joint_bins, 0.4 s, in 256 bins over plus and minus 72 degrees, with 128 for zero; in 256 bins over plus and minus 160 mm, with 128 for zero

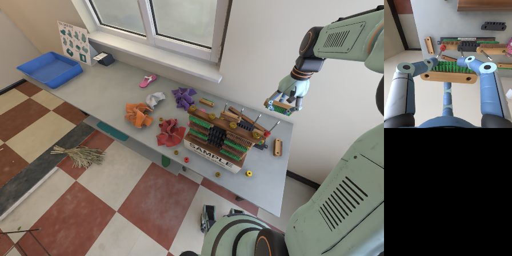R joints 9 17 90 -4 67 -47, 478 -99 343, -5 -8 -100, 77 63 -9, 49, tips 0 -31 146, 26 14 145, -33 18 147. Torso joints 277. Base. Camera 42 220 774, 54 8 -84, 14 -99 0

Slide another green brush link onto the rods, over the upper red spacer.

127 132 135 126 116 130 62 128 128 128 128 128 128 128 128 128 128 128 128 128
